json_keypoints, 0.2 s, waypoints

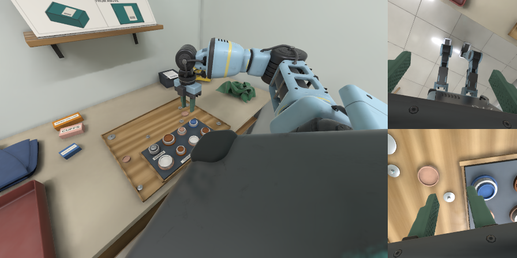R 452 -480 84, 1 1 -100, -99 17 0, 40. L 344 122 320, 0 0 -100, 0 -100 0, 110. Base. Head -60 45. Camera 179 -70 437, 36 -61 -71, -86 -51 0
{"right": {"points": [451.0, -481.8, 204.0, 481.3, -485.3, 84.2, 422.3, -475.0, 83.9]}, "left": {"points": [344.4, 122.4, 440.1, 344.5, 57.4, 320.1, 344.5, 187.4, 320.1]}, "base": [0.0, 0.0, 0.000], "head": [-1.039, 0.790]}

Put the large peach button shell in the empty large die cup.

{"right": {"points": [480.2, -501.4, 196.0, 514.6, -505.9, 76.2, 447.4, -494.2, 75.9]}, "left": {"points": [344.5, 122.5, 440.0, 344.7, 57.4, 320.1, 344.6, 187.4, 320.0]}, "head": [-1.039, 0.788]}
